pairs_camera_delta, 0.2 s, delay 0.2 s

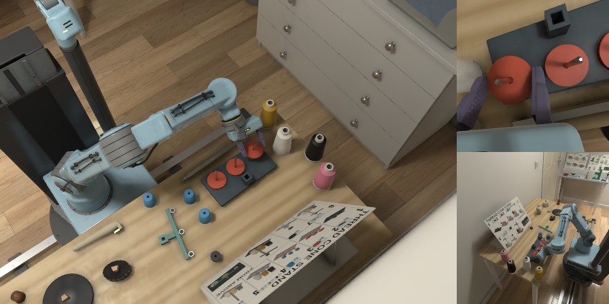R 52 0 1318, 36 85 38, -85 47 -24, 56. Base. Camera 1228, -1 -47 -88

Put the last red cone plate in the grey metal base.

position x=+0 y=+14 z=+25 rotation rx=+0.1 ry=+0.0 rz=+0.0 grip=+10 | base forward=+0 left=+0 turn_left=+0.0
